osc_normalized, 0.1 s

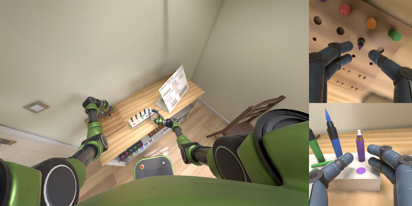R 559 -49 68, 85 52 -10, 53 -85 0, 22, tips 0 -20 145, 12 19 147, -12 20 147. L 614 356 77, -6 5 -100, 73 -68 -8, 25, tips 0 22 145, 12 -20 147, -12 -21 147. Base. Camera 103 -10 939, 53 -8 -84, -15 -99 0

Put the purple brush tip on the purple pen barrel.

[0.017, 0.010, -0.002, 0.000, 0.000, 0.000, 0.65, 0.000, 0.000, 0.000, 0.000, 0.000, 0.000, 0.000, 0.000, 0.000, -0.001, -0.002, -0.030, 0.000, 0.000, 0.000, 0.60, 0.000, 0.000, 0.000, 0.000, 0.000, 0.000, 0.000, 0.000, 0.000, 0.000, 0.000, 0.000]
